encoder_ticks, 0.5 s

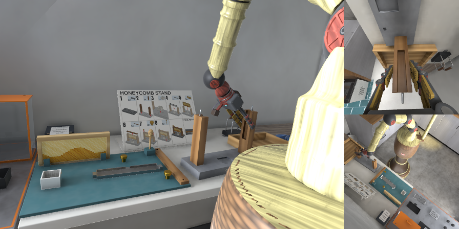R joints 37 40 20 92 -81 44 140, 442 -549 1027, -23 -69 -68, 95 -31 -1, 50. Torso joints 387. Base. Camera 23 361 1272, 67 -70 -24, -71 -70 7
2469,2500,2279,3094,1129,2552,3646,50,387,0,0,2048

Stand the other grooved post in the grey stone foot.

2469,2508,2284,3088,1121,2551,3657,62,387,0,0,2048
